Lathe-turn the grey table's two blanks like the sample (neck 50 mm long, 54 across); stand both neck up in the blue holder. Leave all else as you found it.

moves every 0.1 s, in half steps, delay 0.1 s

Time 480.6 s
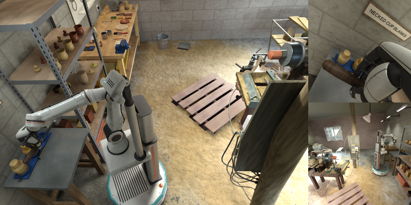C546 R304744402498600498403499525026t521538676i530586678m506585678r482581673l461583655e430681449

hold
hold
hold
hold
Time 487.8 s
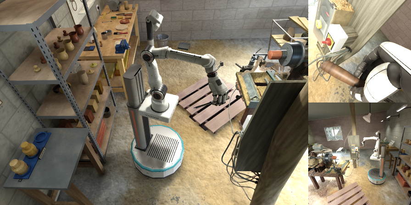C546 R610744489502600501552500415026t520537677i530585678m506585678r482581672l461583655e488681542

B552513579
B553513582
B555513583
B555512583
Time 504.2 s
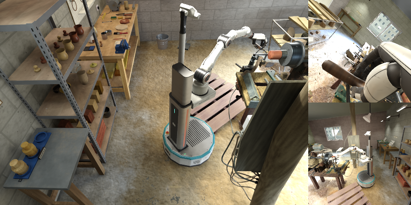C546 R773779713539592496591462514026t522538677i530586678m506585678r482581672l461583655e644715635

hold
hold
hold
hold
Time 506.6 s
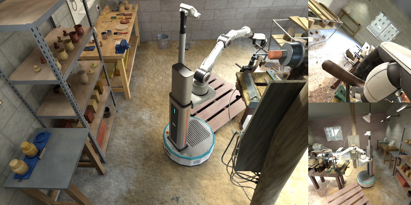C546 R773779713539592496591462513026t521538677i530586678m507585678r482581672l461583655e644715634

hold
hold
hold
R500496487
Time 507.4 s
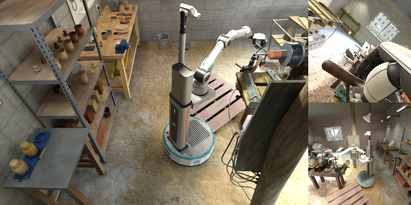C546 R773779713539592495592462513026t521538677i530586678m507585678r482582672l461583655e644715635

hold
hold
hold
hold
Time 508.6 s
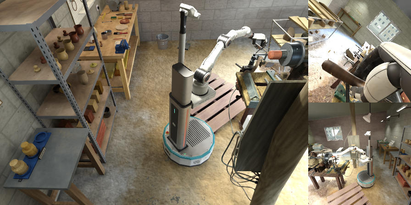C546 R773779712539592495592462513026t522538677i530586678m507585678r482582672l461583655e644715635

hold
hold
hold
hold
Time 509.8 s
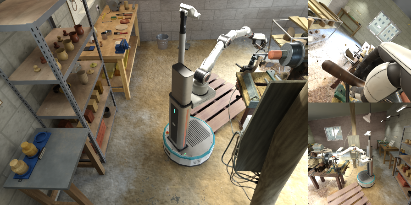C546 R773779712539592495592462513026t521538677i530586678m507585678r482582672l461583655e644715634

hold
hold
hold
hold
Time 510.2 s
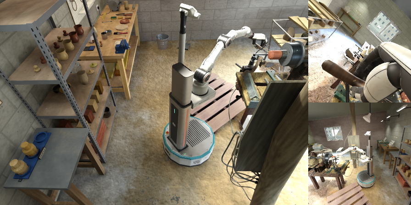C546 R773779712539592495592462513026t521538677i530586678m507585678r482582672l461583655e644715634

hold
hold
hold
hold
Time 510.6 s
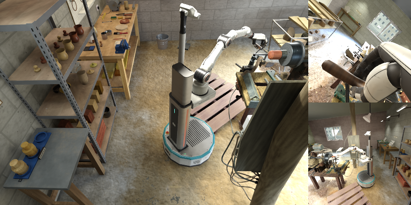C546 R773779712539592495592462513026t521538677i530586678m507585678r482582672l461583655e644715634

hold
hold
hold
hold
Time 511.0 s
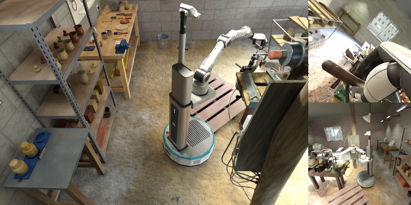C546 R773779712539592495592462513026t521538677i530586678m507585678r482582672l461583655e644715634

R500498487
hold
hold
R503496487
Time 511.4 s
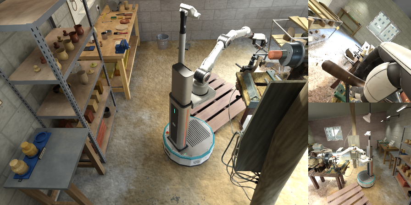C546 R773779712539592495592462513026t521538677i530586678m507585678r482582672l461583655e644714634

hold
hold
hold
hold
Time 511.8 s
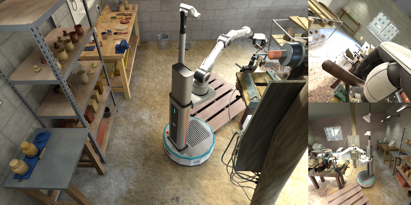C546 R773779712539592495592462513026t521538677i530586678m507585678r482582672l461583655e644714634

hold
hold
hold
R500498487
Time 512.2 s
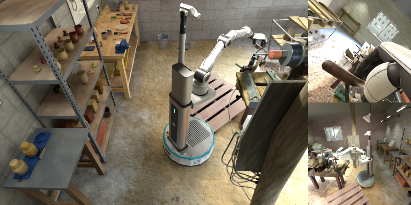C546 R773779712539592495592462513026t521538677i530586678m507585678r482582672l461583655e644714634

hold
hold
hold
hold
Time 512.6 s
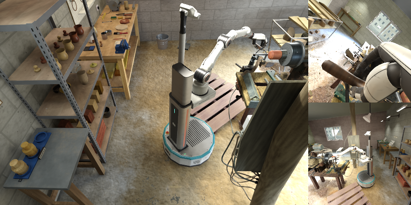C546 R773779712539592495592462513026t521538677i530586678m507585678r482582672l461583655e644714634

hold
hold
hold
hold
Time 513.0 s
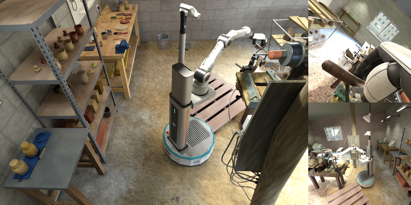C546 R773779712539592495592462513026t521538677i530586678m507585678r482582672l461583655e644714634

hold
hold
hold
R503496487
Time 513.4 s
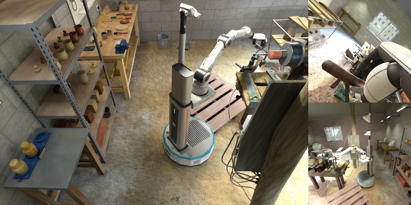C546 R773779712539592495592462513026t521538677i530586678m507585678r482582672l461583655e644714634

hold
hold
hold
hold
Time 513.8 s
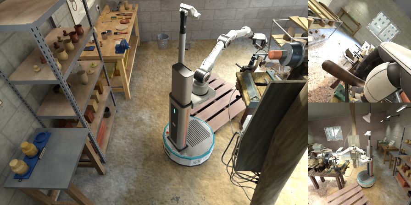C546 R773779712539592495592462513026t522538677i530586678m507585678r482582672l461583655e644714634

hold
hold
R500498487
hold
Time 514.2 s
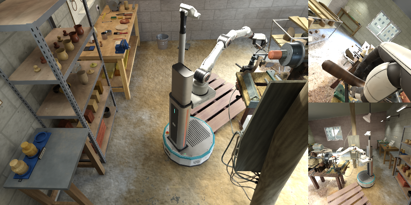C546 R773779712539592495592462513026t522538677i530586678m507585678r482582672l461583655e644714634

hold
hold
hold
hold
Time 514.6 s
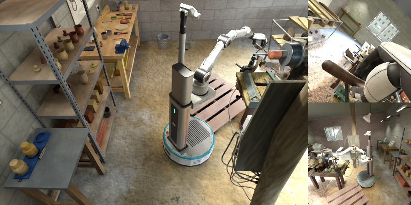C546 R773779712539592495592462513026t521538677i530586678m507585678r482582672l461583655e644714634

hold
hold
hold
hold
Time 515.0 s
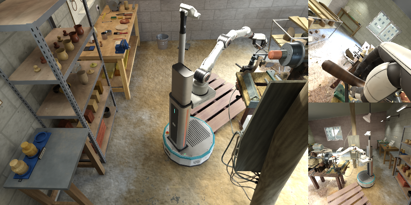C546 R773779712539592495592462513026t521538677i530586678m507585678r482582672l461583655e644714634

hold
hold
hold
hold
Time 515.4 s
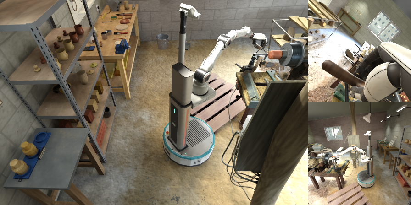C546 R773779712539592495592462513026t521538677i530586678m507585678r482582672l461583655e644714634

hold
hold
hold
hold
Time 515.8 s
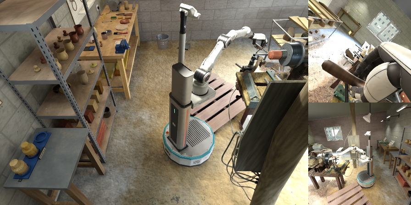C546 R773779711539592495592462513026t521538677i530586678m507585678r482582672l461583655e644714634

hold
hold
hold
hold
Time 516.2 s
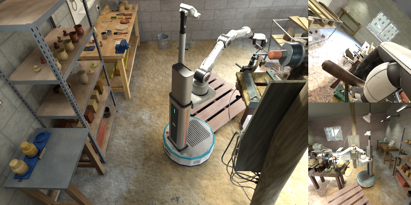C546 R773779711539592495592462513026t521538677i530586678m507585678r482582672l461583655e644714634

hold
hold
R502496486
R502496486500502500500
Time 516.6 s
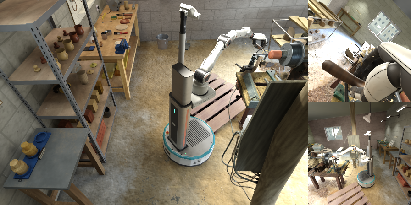C546 R773779711539592495592462513026t522538677i530586678m507585678r482582672l461583655e644714634

hold
hold
hold
hold
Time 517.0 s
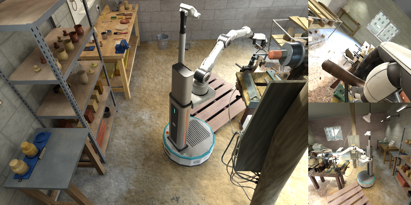C546 R773779711539592495592462512026t521538677i530586678m507585678r482582672l461583655e644714634

hold
hold
hold
hold
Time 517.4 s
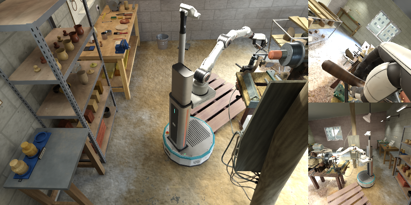C546 R773779711539592495592462512026t522538677i530586678m507585678r482582672l461583655e644714634

hold
R500498487497502499500
hold
hold
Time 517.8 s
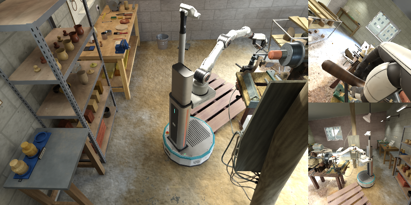C546 R773779711539592495592462512026t521538677i530586678m507585678r482582672l461583655e644714634

R502498486
hold
hold
hold
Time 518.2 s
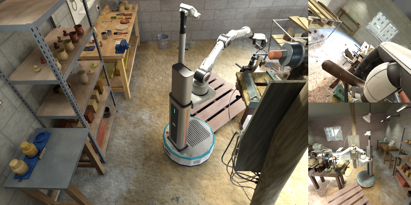C546 R773779711539592495592462512026t521538677i530586678m507585678r482582672l461583655e644714634

hold
hold
hold
hold
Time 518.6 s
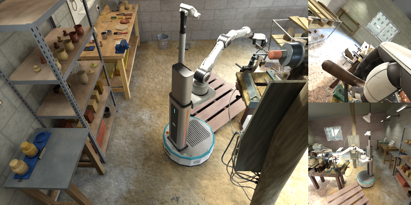C546 R773779711539592495592462512026t521538677i530586678m507585678r482582672l461583655e644714634

hold
hold
hold
hold
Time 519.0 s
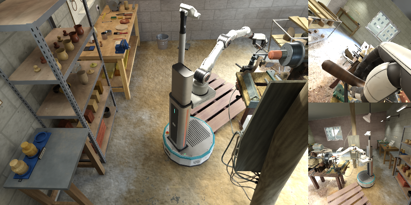C546 R773779711539592495592462512026t522538677i530586678m507585678r482582672l461583655e644714634

hold
hold
hold
hold
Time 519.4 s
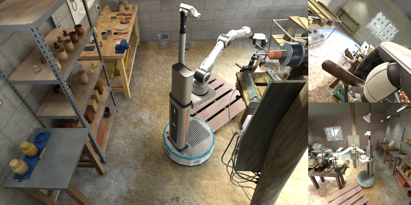C546 R773779711539592495592462512026t521538677i530586678m507585678r482582672l461583655e644714634

hold
hold
hold
hold
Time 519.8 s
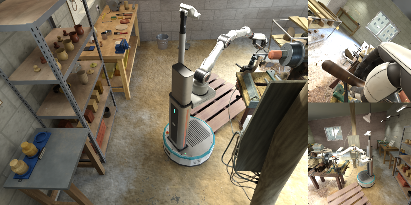C546 R773779711539592495592462512026t521538677i530586678m507585678r482582672l461583655e644714634

Rt494528491m500487494r501498500
hold
hold
hold
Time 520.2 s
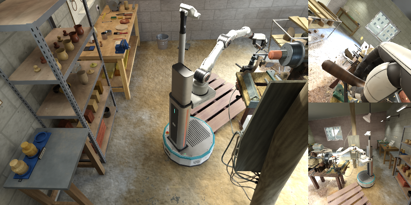C546 R773779711539592495592462512026t521538677i530586678m506585678r483582673l461583655e644714634

hold
hold
hold
R502500486
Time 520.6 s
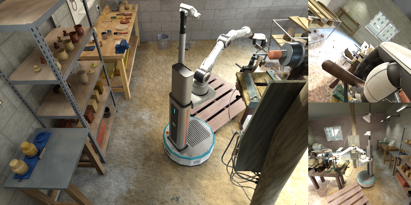C546 R773779711539592494592462512026t521538677i530586678m506585678r483582673l461583655e644714634

hold
Rr500497499
R500498487
hold
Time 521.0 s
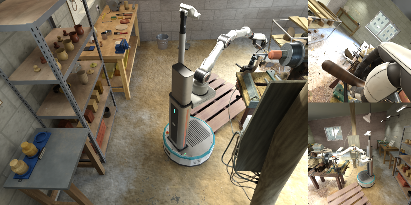C546 R773779711539592495592462512026t521538677i530586678m506585678r483582673l461583655e643714634

hold
hold
hold
hold
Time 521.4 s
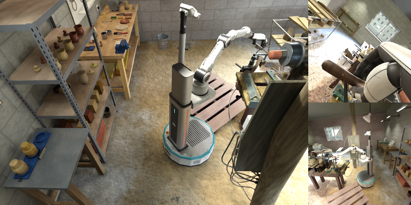C546 R773779711539592495592462512026t521538677i530586678m506585678r483582673l461583655e643714634

hold
hold
hold
hold
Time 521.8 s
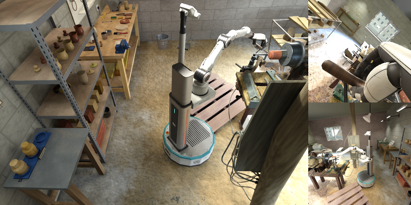C546 R773779711539592495592462512026t521538677i530586678m506585678r483582673l461583655e643714634

hold
hold
hold
hold
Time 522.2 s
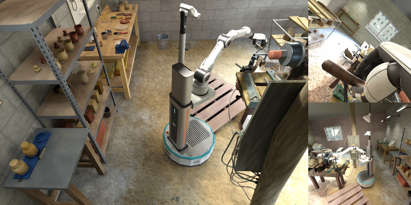C546 R773779711539592494592462512026t521538677i530586678m506585678r483582673l461583655e643714634

hold
hold
hold
R502500486
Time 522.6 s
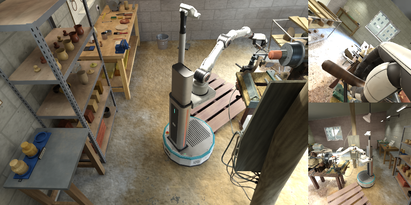C546 R773779711539592494592462512026t521538677i530586678m506585678r483582673l461583655e643714634

hold
hold
R500498487
hold
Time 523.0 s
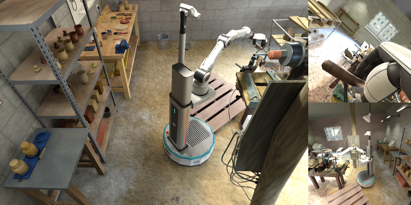C546 R773779711539592495592462512026t521538677i530586678m506585678r483582673l461583655e643714634

hold
hold
hold
Rt495528491i499488496r501496499
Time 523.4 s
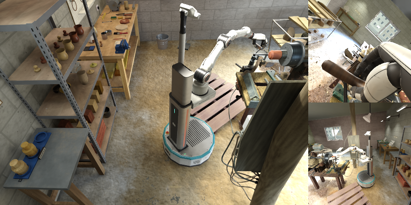C546 R773779711539592495592462512026t521538677i530586678m506585678r483582673l461583655e643714634

hold
hold
hold
hold
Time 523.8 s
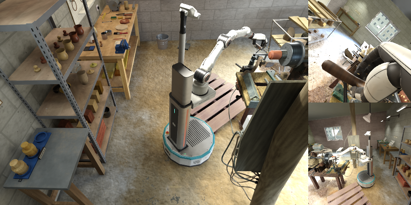C546 R773779710539592494592462512026t521538677i530586678m506585678r483582673l461583655e643714634

hold
hold
hold
hold
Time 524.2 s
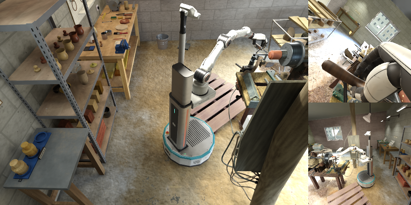C546 R773779710539592494592462512026t521538677i530586678m506585678r483582673l461583655e643714634

hold
hold
hold
hold
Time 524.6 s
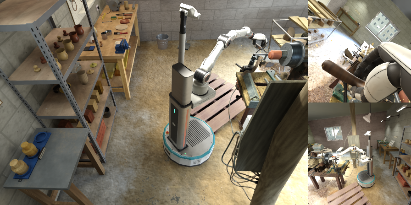C546 R773779710539592494592462512026t521538677i530586678m506585678r483582673l461583655e643714634

hold
R502498486
hold
hold
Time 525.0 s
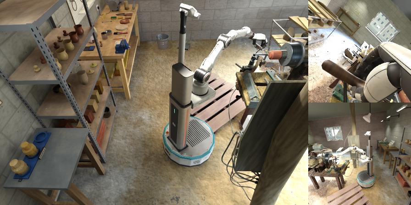C546 R773779710539592494592462512026t521538677i530586678m506585678r483582673l461583655e643713634

hold
hold
hold
hold
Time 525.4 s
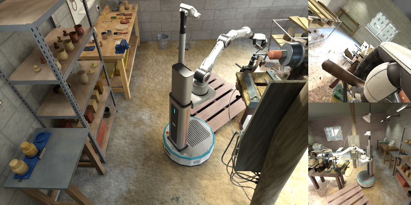C546 R773779710539592494592462512026t521538677i530586678m506585678r483582673l461583655e643713634

hold
hold
hold
hold
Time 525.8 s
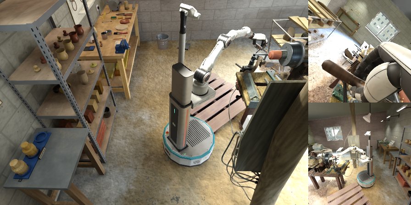C546 R773779710539592494592462512026t521538676i530586678m506585678r483582673l461583655e643713634

R500500487
hold
hold
hold
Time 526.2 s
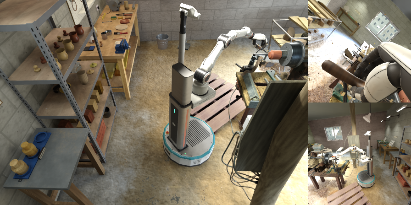C546 R773779710539592494592462512026t521538676i530586678m506585678r483582673l461583655e643713634

hold
hold
hold
hold
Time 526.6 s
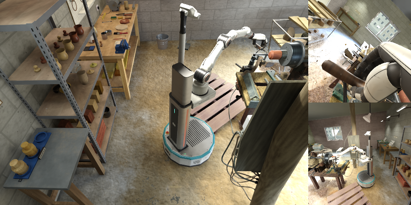C546 R773779710539592494592462512026t521538676i530586678m506585678r483582673l461583655e643713634

hold
R502498486
Rt496528491r500495498
hold
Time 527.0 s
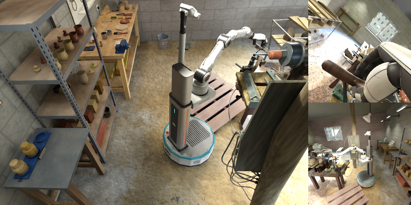C546 R773779710539592494592462512026t521538676i530586678m506585678r483582673l461583655e643713634

hold
hold
hold
hold
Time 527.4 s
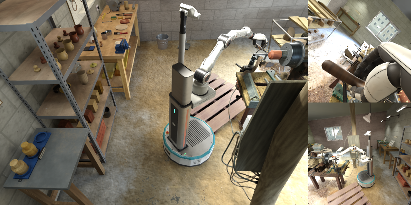C546 R773779710539592494592462513026t521538676i530586678m506585678r483581673l461583655e643713634

hold
hold
hold
hold
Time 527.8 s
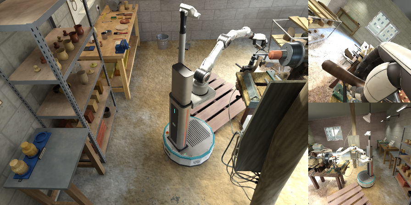C546 R773779710539592494592462513026t521538676i530586678m506585678r483581673l461583655e643713634

R500498487
hold
hold
hold
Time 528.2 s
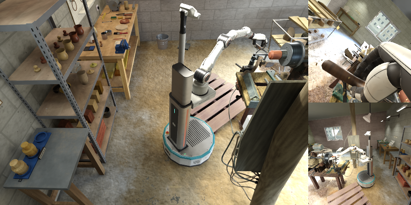C546 R773779710539592494592462513026t521538676i530586678m506585678r483581673l461583655e643713633

hold
hold
hold
hold
